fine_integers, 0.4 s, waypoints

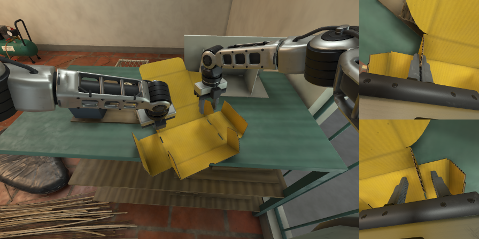R 540 -223 877, -9 -2 -100, 22 -98 0, 50. L 495 -8 883, 37 8 -93, 22 -98 0, 2. Base. Head -12 49. Camera 117 -16 1329, 65 -14 -75, -21 -98 0
54018,-22325,87743,31126,3392,-1491,4992,49509,-758,88325,-30252,-3315,-5917,216,0,0,0,-2078,8490

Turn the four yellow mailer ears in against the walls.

53977,-22376,87136,31126,3395,-1462,992,49517,-760,88331,-30248,-3312,-5946,25,1,3,0,-2078,8487
